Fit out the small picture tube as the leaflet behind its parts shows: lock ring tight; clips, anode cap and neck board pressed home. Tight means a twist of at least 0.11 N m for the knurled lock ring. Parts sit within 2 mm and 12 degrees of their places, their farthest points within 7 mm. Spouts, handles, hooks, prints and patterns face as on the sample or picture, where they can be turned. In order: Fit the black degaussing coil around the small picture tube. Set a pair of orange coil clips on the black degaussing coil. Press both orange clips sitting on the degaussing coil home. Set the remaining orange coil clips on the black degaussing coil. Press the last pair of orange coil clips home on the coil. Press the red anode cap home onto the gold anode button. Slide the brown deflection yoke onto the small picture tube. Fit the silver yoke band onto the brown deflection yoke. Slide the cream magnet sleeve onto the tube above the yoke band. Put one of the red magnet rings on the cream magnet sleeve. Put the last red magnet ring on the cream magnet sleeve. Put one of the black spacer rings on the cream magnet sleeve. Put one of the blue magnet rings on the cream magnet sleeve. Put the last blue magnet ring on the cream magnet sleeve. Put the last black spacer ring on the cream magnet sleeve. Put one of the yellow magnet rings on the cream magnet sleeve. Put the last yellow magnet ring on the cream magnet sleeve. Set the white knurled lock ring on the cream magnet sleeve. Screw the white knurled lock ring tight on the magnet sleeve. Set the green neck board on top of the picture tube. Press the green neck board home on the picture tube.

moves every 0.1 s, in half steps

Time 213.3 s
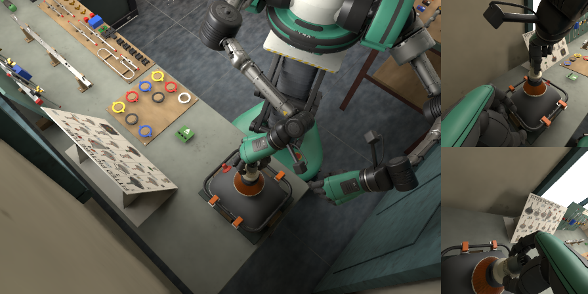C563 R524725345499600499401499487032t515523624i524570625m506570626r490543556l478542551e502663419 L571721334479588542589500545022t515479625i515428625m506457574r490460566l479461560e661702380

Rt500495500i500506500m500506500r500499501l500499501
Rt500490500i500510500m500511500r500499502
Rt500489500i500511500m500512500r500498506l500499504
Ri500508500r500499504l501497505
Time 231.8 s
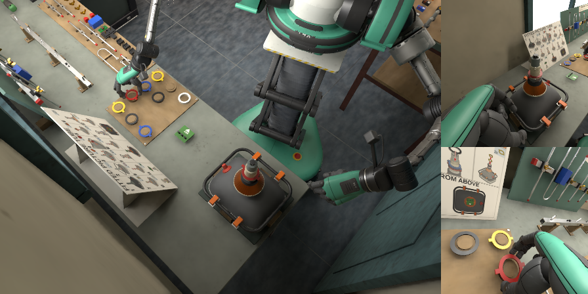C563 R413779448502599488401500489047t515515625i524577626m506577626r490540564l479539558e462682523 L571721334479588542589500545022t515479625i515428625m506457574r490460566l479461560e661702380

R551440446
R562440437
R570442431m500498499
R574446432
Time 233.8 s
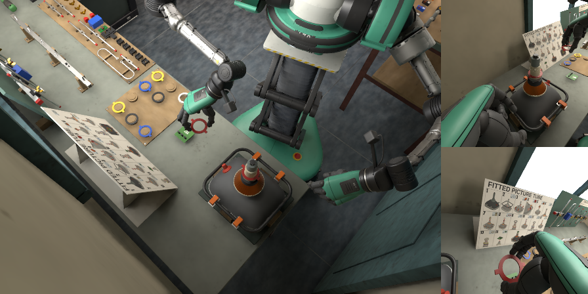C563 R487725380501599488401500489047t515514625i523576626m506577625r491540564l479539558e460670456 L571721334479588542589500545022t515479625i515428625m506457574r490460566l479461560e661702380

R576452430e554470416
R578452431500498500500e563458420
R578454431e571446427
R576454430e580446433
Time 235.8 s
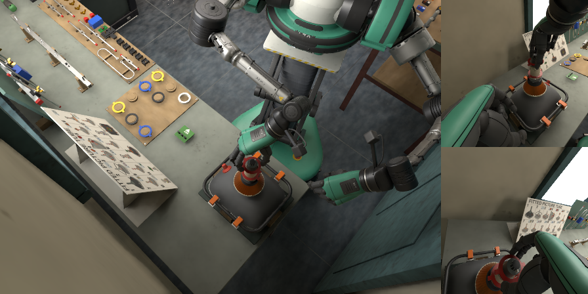C563 R523719345502599485401500487047t515514625i523576626m506577625r491540564l479539558e494663422 L571721334479588542589500545022t515479625i515428625m506457574r490460566l479461560e661702380

R500516500
R499510502
hold
R499500498
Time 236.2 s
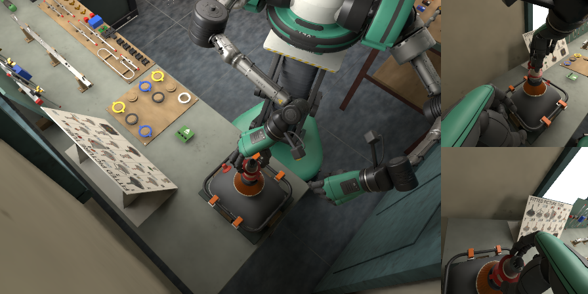C563 R524721345502599484401500487047t515514625i523576626m506577625r491540564l479539558e494664422 L571721334479588542589500545022t515479625i515428625m506457574r490460566l479461560e661702380

R501500498
R504500499
R503500503
hold
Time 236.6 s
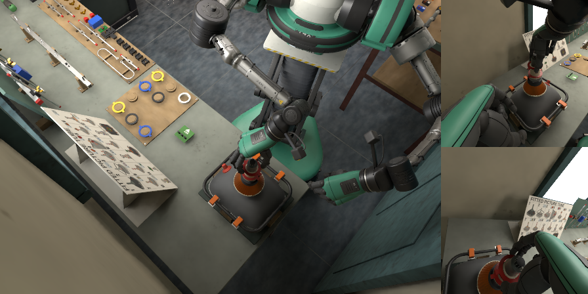C563 R524721345502599484401500487047t515514625i523576626m506577625r491540564l479539558e495664422 L571721334479588542589500545022t515479625i515428625m506457574r490460566l479461560e661702380

hold
R498502501
R498512501
R500522500
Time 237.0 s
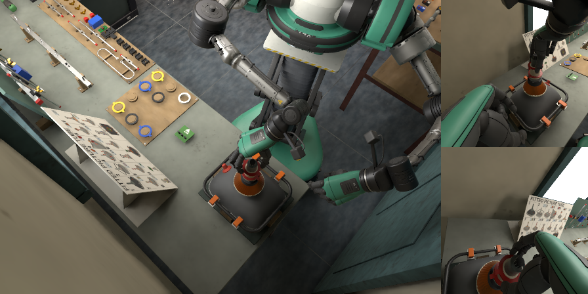C563 R524722345502599484401500487047t515514625i523576626m506577625r491540564l479539558e494665422 L571721334479588542589500545022t515479625i515428625m506457574r490460566l479461560e661702380

R500528500
R500530500
R500528500
R500522500
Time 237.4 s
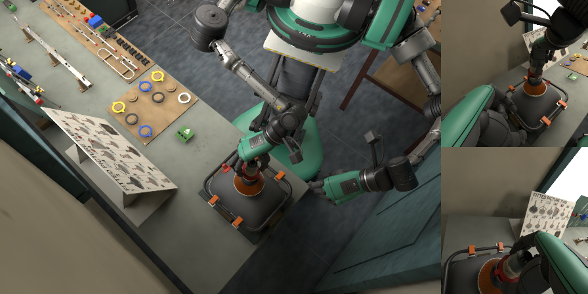C563 R524728345502599485401500487047t515514625i523576626m506577625r491540564l479539558e494668421 L571721334479588542589500545022t515479625i515428625m506457574r490460566l479461560e661702380

R500512500
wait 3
Rt500501500i500499500m500499500
Rt501500500i500499500m500499500
Rt500499500i500501500m500501500
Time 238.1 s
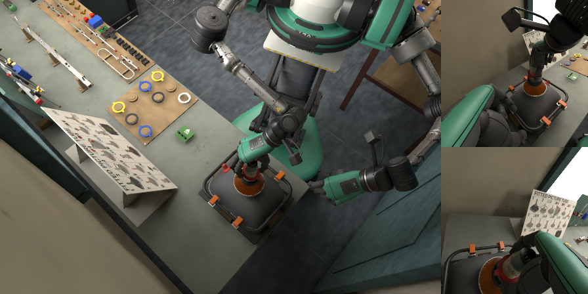C563 R524730345502599484401500487048t515514625i524576626m506577625r491540564l479539558e494669421 L571721334479588542589500545022t515479625i515428625m506457574r490460566l479461560e661702380

Rt500498500i500502500m500502500
Rt500498500i500503500m500503500
Rt500497500i500504500m500504500
Ri500506500m500505500r500500501l500500501
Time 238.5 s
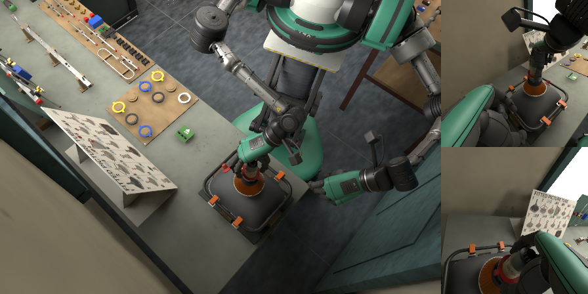C563 R524730345502599484401500487053t515512625i524579626m506580625r491540564l479539558e494669421 L571721334479588542589500545022t515479625i515428625m506457574r490460566l479461560e661702380

hold
Ri500502500r500500502
Rl500500501
R499492504
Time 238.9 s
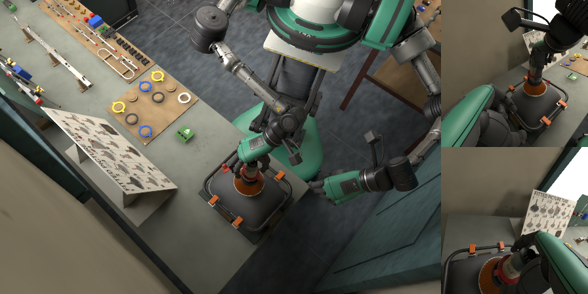C563 R524730345502599484401500487058t515510625i524583626m506583625r491540566l479539559e494669421 L571721334479588542589500545022t515479625i515428625m506457574r490460566l479461560e661702380

R500480508
R499468525
R496464551e466470524
R477474572500498500500
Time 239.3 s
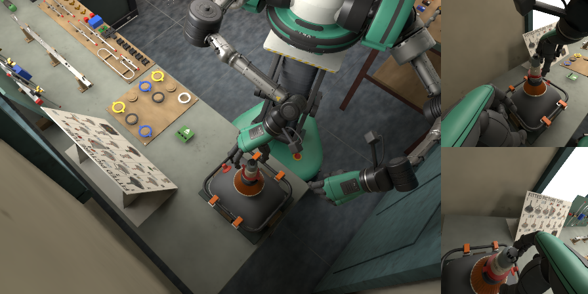C563 R523724352502599484401500486058t515510625i524583626m506583625r491540566l479539559e490665424 L571721334479588542589500545022t515479625i515428625m506457574r490460566l479461560e661702380

R449496581502496501500
R425516578502496501500
R414528573502494501500e419502572
R410534566502494501500e423508578
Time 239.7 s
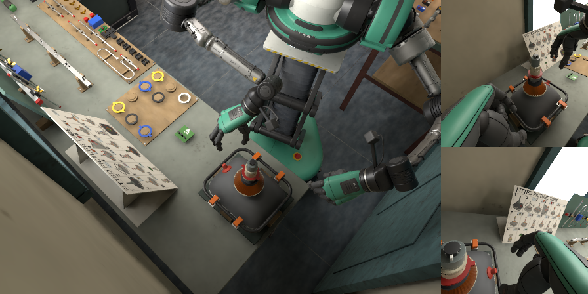C563 R508727368503599484402500482058t515510625i524583626m506583625r491540566l479539560e474664436 L571721334479588542589500545022t515479625i515428625m506457574r490460566l479461560e661702380

R411534562502494501500e431510582
R412540560502494499500e438516584
R411540557500492500500e445514590
R409542557500492500500
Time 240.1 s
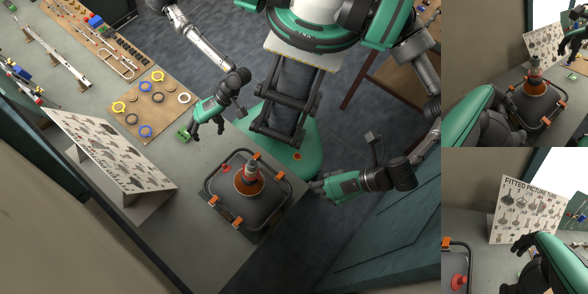C563 R490736380504599485403500477058t515510625i524583626m506583625r491540566l479539560e461667454 L571721334479588542589500545022t515479625i515428625m506457574r490460566l479461560e661702380

R409540555502492501500
R409540555502494501500
R410542553499494502500
R410542553499492502500e481520601
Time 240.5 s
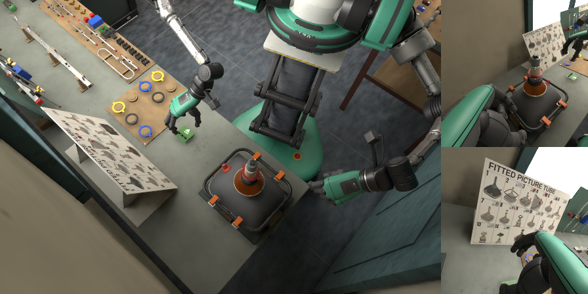C563 R471744391504599486404500473058t515510625i524583626m506583625r491540566l479539560e454672475 L571721334479588542589500545022t515479625i515428625m506457574r490460566l479461560e661702380

R407542554500492500500
R410542553500490500500
R410546553501490502500
R410546551501490502500
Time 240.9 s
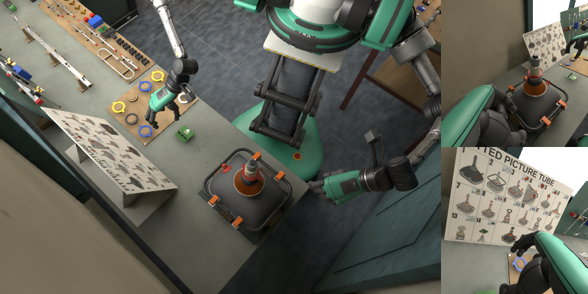C563 R452753402505599487406500466058t515510625i524583626m506583625r491540566l479539560e453677494 L571721334479588542589500545022t515479625i515428625m506457574r490460566l479461560e661702380

R410546551500488500500
R410548551500486500500
R412552552499484502500
R413554550499482502500
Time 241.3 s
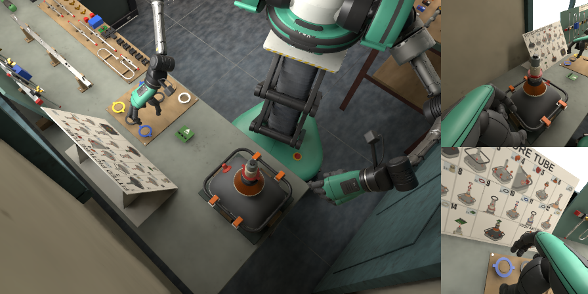C563 R434764413506599488410500456058t515510625i524583626m506583625r491540566l479539560e456681507 L571721334479588542589500545022t515479625i515428625m506457574r490460566l479461560e661702380

R413556548501480502500
R421554544501478502500
R431548536499480502500
R446536528499484502500
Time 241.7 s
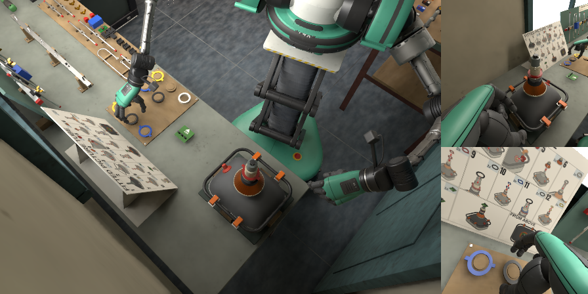C563 R420774421507599490417500444058t515510625i524583626m506583625r491540566l479539560e457682510 L571721334479588542589500545022t515479625i515428625m506457574r490460566l479461560e661702380

R463526520500490500500
R480514513500494500500
R491504504
R498500499
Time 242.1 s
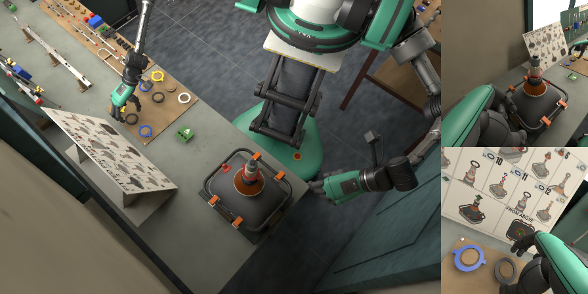C563 R415778424508599490420500439058t515510625i524583626m506583625r491540566l479539560e456683509 L571721334479588542589500545022t515479625i515428625m506457574r490460566l479461560e661702380

hold
hold
R500514500
R500528500
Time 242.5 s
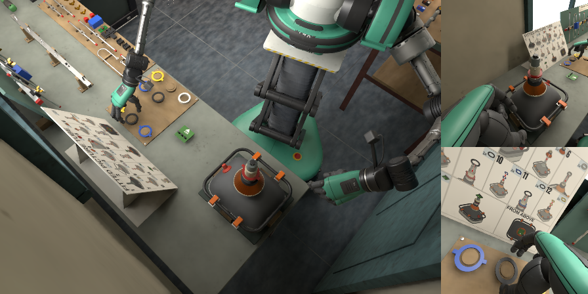C563 R415780424508599490420500440058t515510625i524583626m506583625r491540566l479539560e456683509 L571721334479588542589500545022t515479625i515428625m506457574r490460566l479461560e661702380

R500534500
R500528500
R499516502
hold
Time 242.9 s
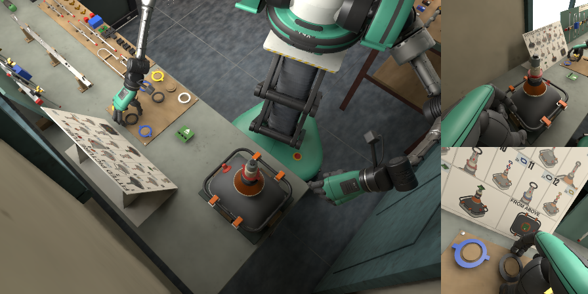C563 R415784424508599490420500440058t515510625i524583626m506583625r491540566l479539560e455684505 L571721334479588542589500545022t515479625i515428625m506457574r490460566l479461560e661702380

R500500500
hold
Rt500503499i500499499m500497500
Rt500505499i500493499m500495500
Rt500505500i500495500
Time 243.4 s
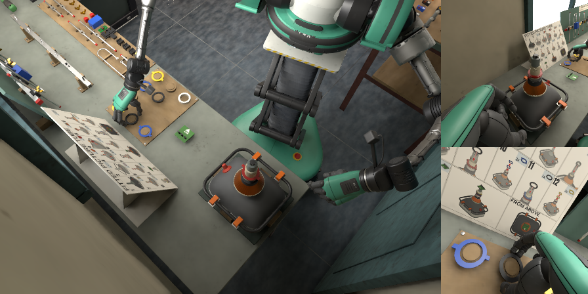C563 R415785424508599490420500440051t516514624i524579625m506580625r491540566l479539560e455684505 L571721334479588542589500545022t515479625i515428625m506457574r490460566l479461560e661702380

Rt499505500i500495500m500495500
Ri500496500m500496500
Rt500501500i500499500m500499500
R502496501m500501500r500500499l500500499
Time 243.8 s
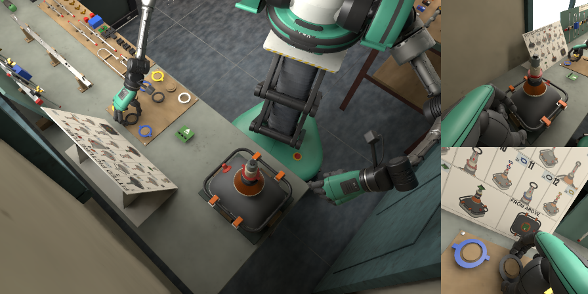C563 R415784424508599490420500440048t515515624i524577625m506578625r491540566l479539559e455684505 L571721334479588542589500545022t515479625i515428625m506457574r490460566l479461560e661702380

R502484499r500501498
R507466496t500502500i500499500m500499500
R525448486499500502500l500500499
R542434477
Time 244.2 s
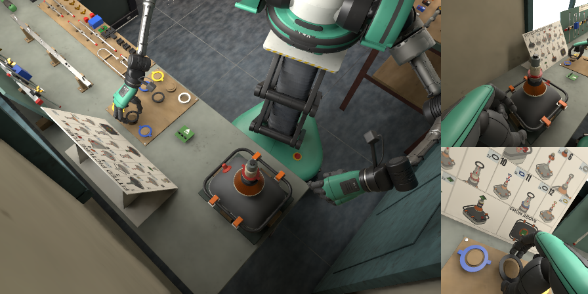C563 R417778423507599490420500440048t515515624i524577625m506578625r491541564l479539558e456683509 L571721334479588542589500545022t515479625i515428625m506457574r490460566l479461560e661702380

R563430462t501502500
R575432451
R581436444501500498500
R582438440t500502500
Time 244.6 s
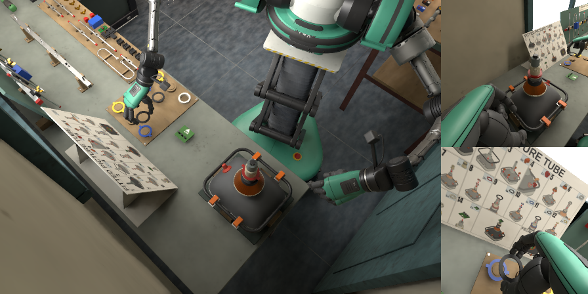C563 R433763412507599490420499440048t516515624i524577625m506578625r491541564l479539558e457682511 L571721334479588542589500545022t515479625i515428625m506457574r490460566l479461560e661702380

R584440441
R584440441
R584440441
R584442441
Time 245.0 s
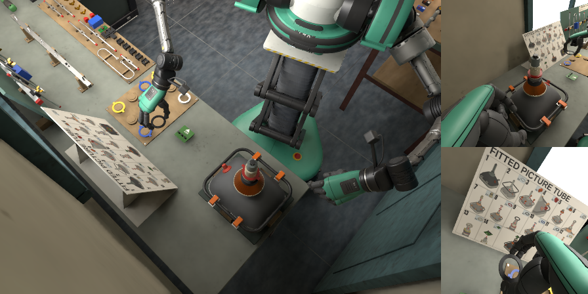C563 R450751399507599490420499440048t516515624i524577625m506578625r491541564l479539558e454680503 L571721334479588542589500545022t515479625i515428625m506457574r490460566l479461560e661702380

R584442441
R582442440e493480425
R584442439e495472417
R582442438
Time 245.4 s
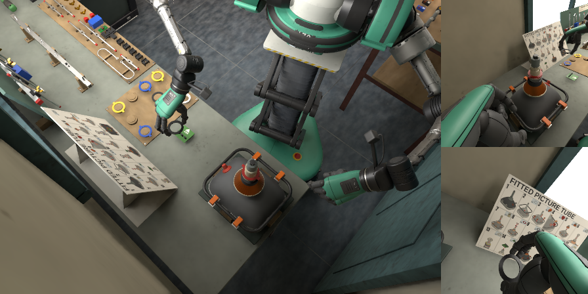C563 R465740388507599490420499440048t516515624i524577625m506578625r491541564l479539558e453676488 L571721334479588542589500545022t515479625i515428625m506457574r490460566l479461560e661702380

R582446440
R582440438
R584444441
R586444441
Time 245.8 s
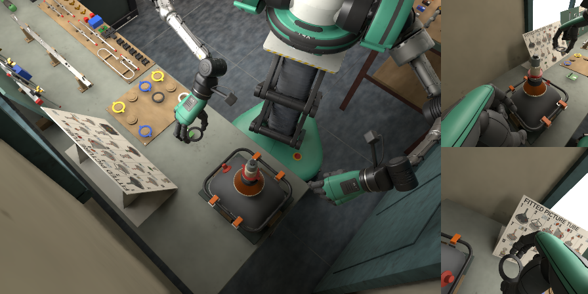C563 R484727374507599490420499440048t516515624i524577625m506578625r491541564l479539558e455671469 L571721334479588542589500545022t515479625i515428625m506457574r490460566l479461560e661703380

R584444439e537466407
R584446439e545464409
R585446437
R586450440
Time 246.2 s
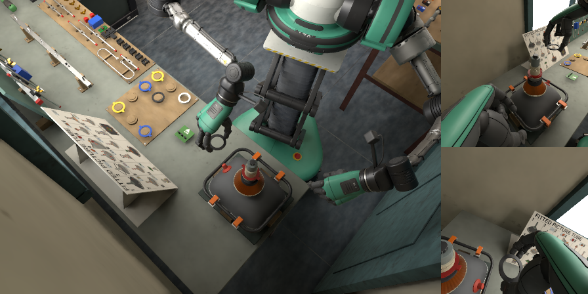C563 R499717363507599490420499440048t516515624i524577625m506578625r491541564l479539558e463664451 L571721334479588542589500545022t515479625i515428625m506457574r490460566l479461560e661702380

R587450438
R584456439e568474424
R579472444
R568486451
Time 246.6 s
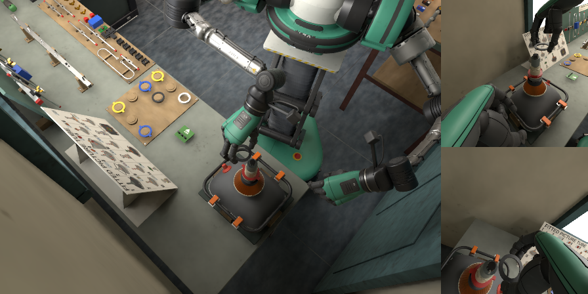C563 R517709350507599490420500440048t516515624i524577625m506578625r491541564l479539558e477660435 L571721334479588542589500545022t515479625i515428625m506457574r490460566l479461560e661702380

R550502464
R531508478
R513506489
R503502497
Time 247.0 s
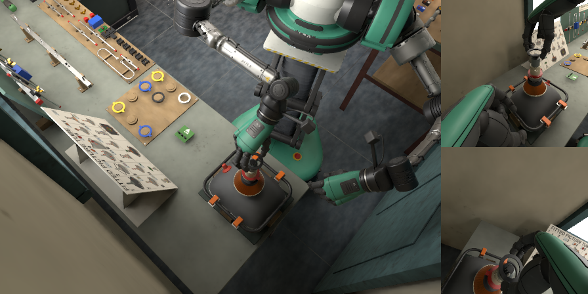C563 R524710345507599490420500440048t516515624i524577625m506578625r491541564l479539558e484661429 L571721334479588542589500545022t515479625i515428625m506457574r490460566l479461560e661702380

hold
hold
hold
R499512502502500501500
R498526501
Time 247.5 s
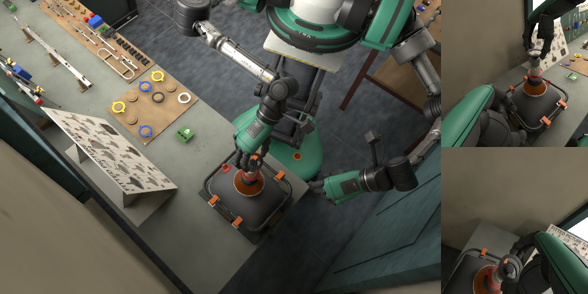C563 R524710345507599490420499440048t516515624i524577625m506578625r491541564l479539558e484661429 L571721334479588542589500545022t515479625i515428625m506457574r490460566l479461560e661702380

R498540501
R499544502e496516499
R501540502e501510496
R499528502
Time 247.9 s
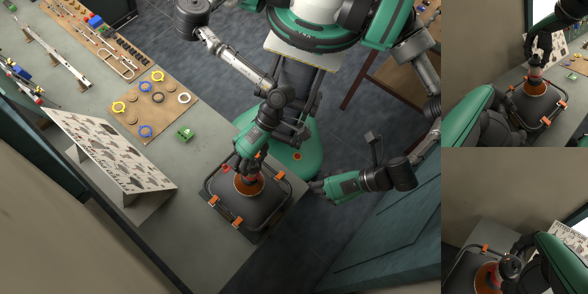C563 R524719345507599491420500440048t516515624i524577625m506578625r491541564l479539558e483665428 L571721334479588542589500545022t515479625i515428625m506457574r490460566l479461560e661702380

R499516502
R498506501
R498502499
R499500498
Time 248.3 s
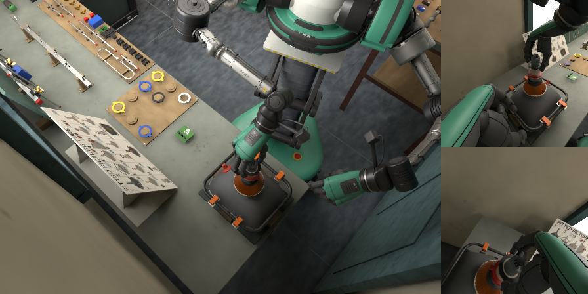C563 R524721345507599491420500440048t516515624i524577625m506578625r491541564l479539558e483665428 L571721334479588542589500545022t515479625i515428625m506457574r490460566l479461560e661702380

R502502499
hold
R503500503
hold
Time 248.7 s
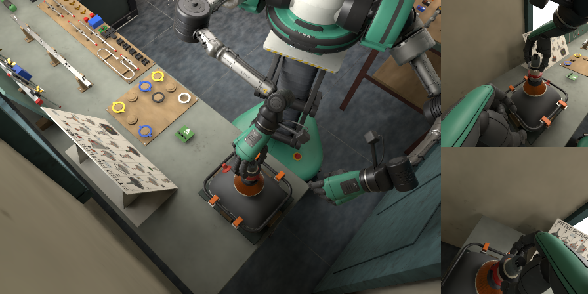C563 R524722345507599491420500440048t516515624i524577625m506578625r491541564l479539558e483666428 L571721334479588542589500545022t515479625i515428625m506457574r490460566l479461560e661702380

R499500502
R498502499
R498510499
R500520500
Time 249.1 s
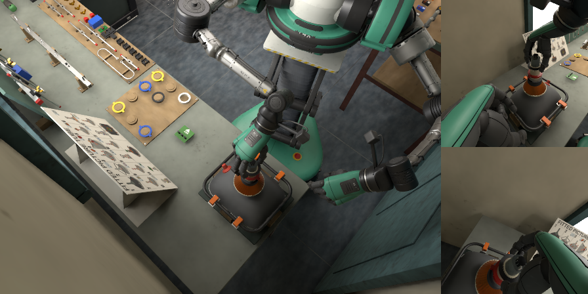C563 R524722345507599491420500440047t516515624i524577625m506578625r491541564l479539558e483666428 L571721334479588542589500545022t515479625i515428625m506457574r490460566l479461560e661702380

R499528502
R500528500
R500524500501500498500
R502520501
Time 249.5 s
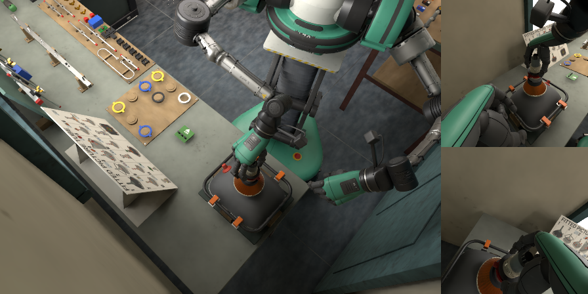C563 R524727345507599491420500440047t516515624i524577625m506578625r491541564l479539558e483669427 L571721334479588542589500545022t515479625i515428625m506457574r490460566l479461560e661702380

R500512500
R500504500
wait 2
Rt500501500
Rt500499500i500499500m500499500
Ri500501500m500501500
Rt500498500i500502500m500502500
